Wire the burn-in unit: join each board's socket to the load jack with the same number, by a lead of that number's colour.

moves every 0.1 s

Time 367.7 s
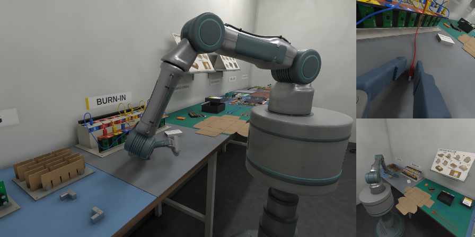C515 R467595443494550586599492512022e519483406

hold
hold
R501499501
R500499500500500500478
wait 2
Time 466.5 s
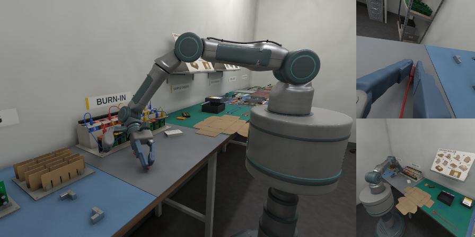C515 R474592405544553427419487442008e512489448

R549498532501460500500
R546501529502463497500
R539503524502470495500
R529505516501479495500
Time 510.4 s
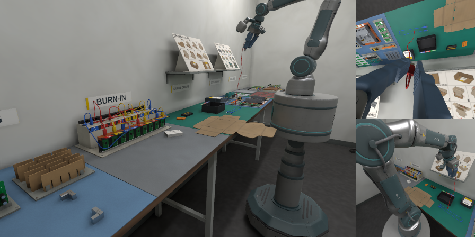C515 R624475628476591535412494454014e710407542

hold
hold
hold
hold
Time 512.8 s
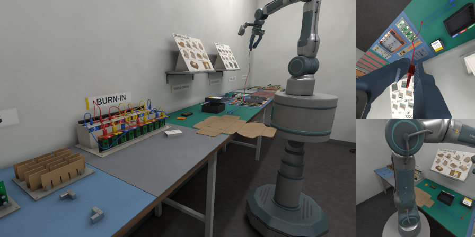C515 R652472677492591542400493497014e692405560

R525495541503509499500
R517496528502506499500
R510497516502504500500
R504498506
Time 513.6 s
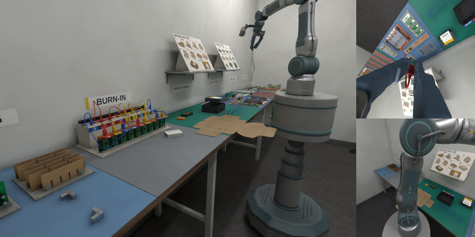C515 R658471689496589544400493505014e689406570

hold
R500497498
hold
hold
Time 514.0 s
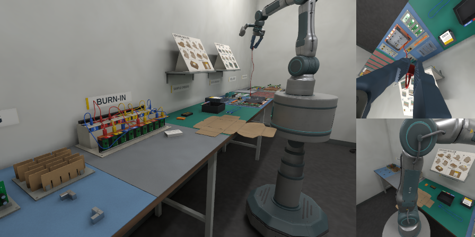C515 R658471689496590544400493505014e689406570

R500499498
hold
hold
hold
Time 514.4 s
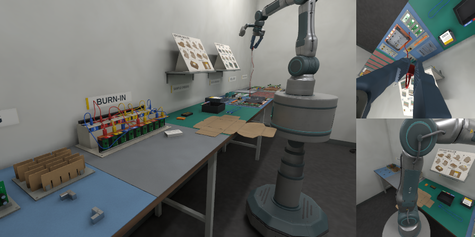C515 R658471689496590544400493505014e689406570

B498505500
B492515500
B485529500
B479541500
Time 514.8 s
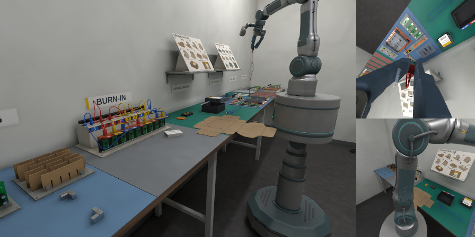C515 R657471680496590544400493505014e689405563

B475549499
B474553499
B474552499
B476547500
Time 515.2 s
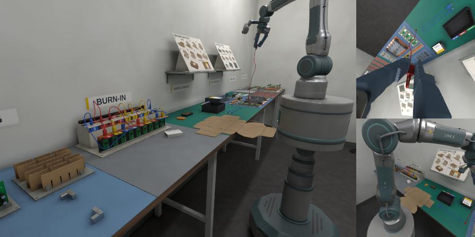C515 R654471655496589545400493505014e685405539

B481538500
B487526500
B494512500
B499506500
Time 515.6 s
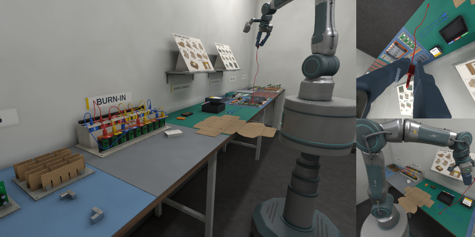C515 R652470644496589545400493505014e684406526

R502500502499500500500 B501510500
B500520500
B500530500
B500538500
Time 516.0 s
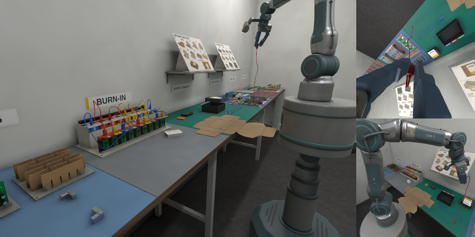C515 R647471637496590544400493505014e679405520

B500546500
B500552500
B500558499
B500564499
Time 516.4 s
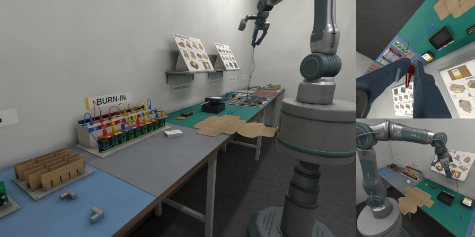C515 R634471619496590544400493505014e667406502

B500568500
R500498498 B500570500
B501572500
B501572500
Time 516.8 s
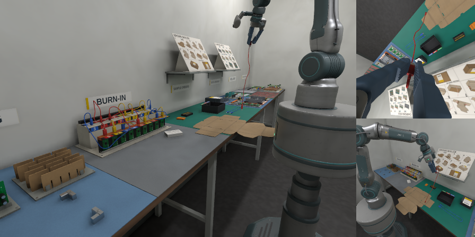C515 R617471594496590544400493505014e650406478

B500571500
B500569500
B500566500
B500562500
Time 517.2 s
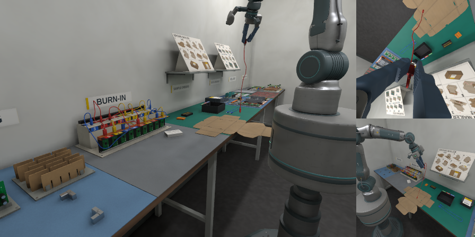C515 R601470570496590544400493505014e634406454

B500556500
B500550500
B500542500
B500534499
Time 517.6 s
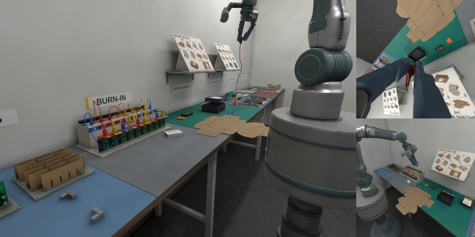C515 R589470553496590544400494505014e622406437

B500526500
B500517500
B500508500
B503507500
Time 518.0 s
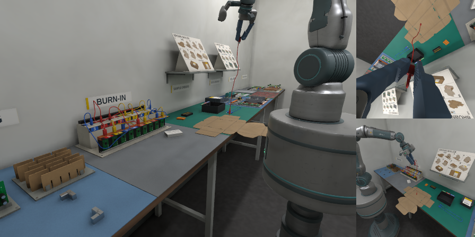C515 R586470548496590544400494505014e617406430

B509516500
B517529499
B523541499
B527548500
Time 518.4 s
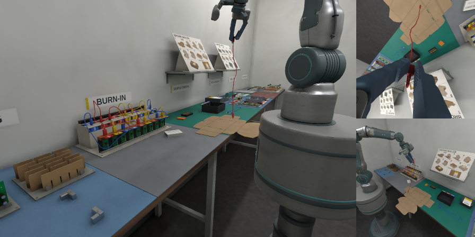C515 R572471542496590544400493505014e606406424

B529552500
B529551499
B526546499
B521538500
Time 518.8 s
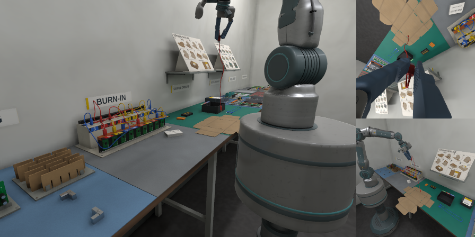C515 R551471532497590544400494506014e584406414

B514526500
B507513500
hold
hold
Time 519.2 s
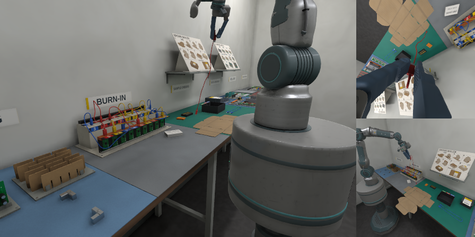C515 R547470529497590544400493506014e577406410

hold
hold
hold
hold
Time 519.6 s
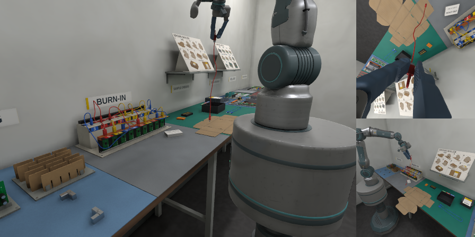C515 R546471529497590544400493505014e577406410

hold
hold
hold
hold
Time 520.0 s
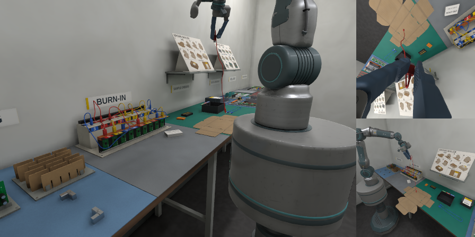C515 R546471529496590544400493505014e577406410

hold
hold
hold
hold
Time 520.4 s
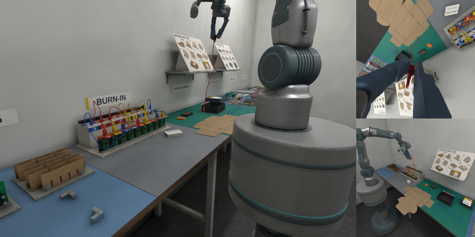C515 R546471529496590544400493505014e577406410

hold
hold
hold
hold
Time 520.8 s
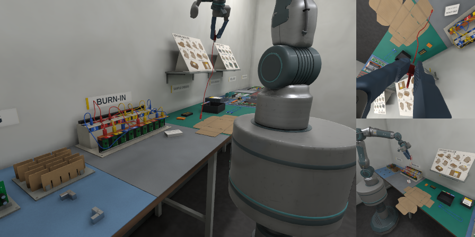C515 R546471529496590544400493505014e577406410

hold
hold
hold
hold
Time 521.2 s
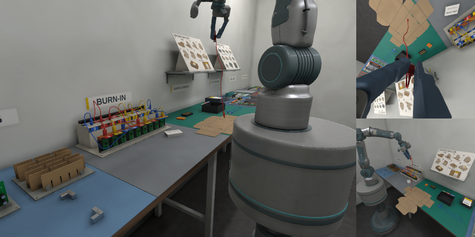C515 R546471529496590544400493505014e577406410

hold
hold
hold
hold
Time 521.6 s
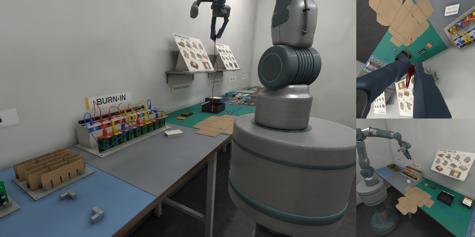C515 R546471529496590544400493505014e577406410

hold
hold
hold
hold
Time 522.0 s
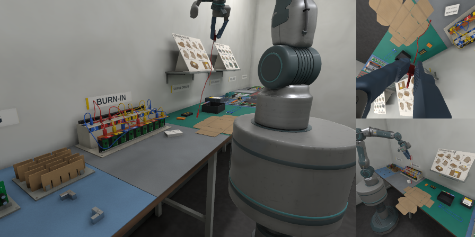C515 R546471529496590544400493505014e577406410

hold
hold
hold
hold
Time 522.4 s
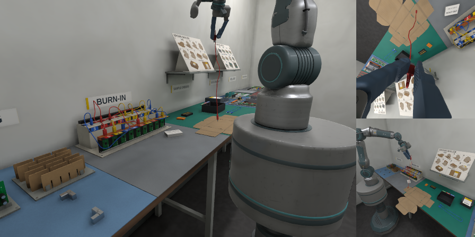C515 R546471529496590544400493505014e577406410

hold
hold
R500502496
R499506493500499500500
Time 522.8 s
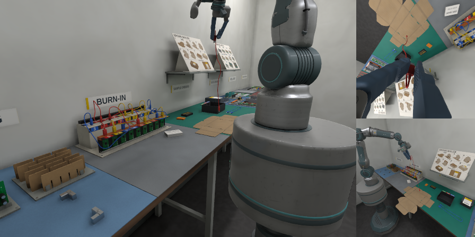C515 R546472529496590544400493505014e577406410

R499513487499498500500
R498520482499497499500
R497529477499496499500
R495535473498494500500
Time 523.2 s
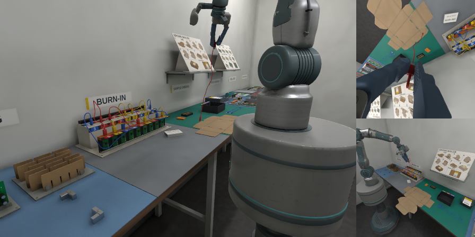C515 R545482521495590542400495500014e578405406

R493538470498493500500
R491540470498491500500
R486542471498488500500
R480543473498485500500
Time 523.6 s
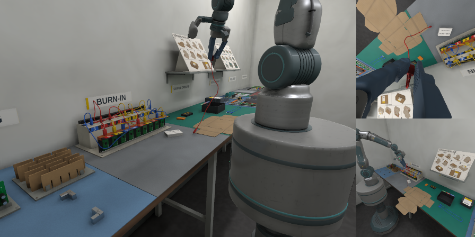C515 R540500509489591539401495485014e579405402

R474545475499482500500
R469545476499480501500
R464545480499480501500
R459544484499480501500
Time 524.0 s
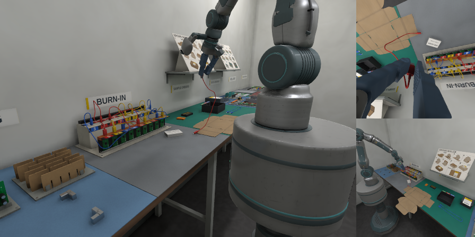C515 R527520501479592534409495459014e576405408

R454544490499480500500
R450542494499480501500
R447540498500481501500
R446538501501482500500
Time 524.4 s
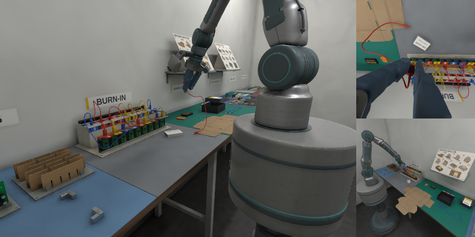C515 R505538499471592526424495435014e564410425

R444536505501482500500
R443534509500483501500
R443533512500484501500
R443531513500485501500
